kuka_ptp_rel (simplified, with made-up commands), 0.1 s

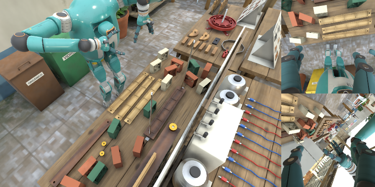R joints 91 84 -86 132 -11 15 54, 361 -37 411, 13 94 -32, -68 32 66, 126, tips 0 -75 146, 12 74 147, -12 74 147. L joints 99 52 -59 100 -76 105 -18, 425 113 418, 0 0 -100, 0 -100 0, 126, tips 0 75 145, 12 -74 147, -12 -74 147. Torso joints 485. Base. Camera 1121 -544 1049, -45 40 -80, 68 73 -3

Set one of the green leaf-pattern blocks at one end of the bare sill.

R: PTP_REL {A1 -1.25, A2 0.11, A3 1.63, A4 -0.01, A5 -6.11, A6 5.29, A7 3.86}
L: PTP_REL {A1 0.08, A2 0.03, A3 0.04, A4 0.07, A5 0.03, A6 0.03, A7 0.08}
